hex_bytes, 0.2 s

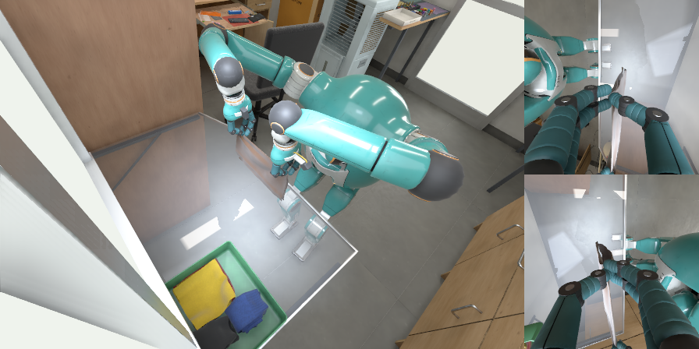R 5 563 622, 21 96 18, 74 -27 62, 0, tips 0 -4 145, 12 -3 144, -12 5 147. L 139 563 467, 20 96 17, -74 27 -62, 0, tips 0 5 142, 12 -8 145, -12 -7 145. Base. Camera 1574, 9 78 62, 99 -12 0

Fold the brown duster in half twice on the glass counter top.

80798E7FB7BC8037FCFFF8008008008008008008008008008106717EA84F7F47FFFFF800800800800800800800800800800800800
